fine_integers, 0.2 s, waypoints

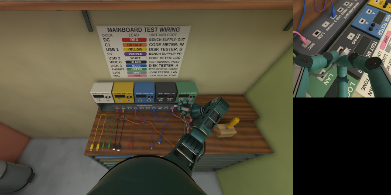R 550 -214 185, 58 69 -43, 39 23 89, 5, tips 0 -15 152, 2 1 146, -13 7 153. Base. Head 0 50. Camera 107 0 807, 64 0 -77, 0 -100 0
54952,-21401,18548,10022,22186,14786,494,0,-1546,15193,185,107,14571,-1274,736,15254,0,0,0,6,8734

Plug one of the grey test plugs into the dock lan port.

55255,-20751,18053,12956,19242,15489,0,0,-646,14793,385,207,14671,-74,35,14654,-15,0,2,0,8708
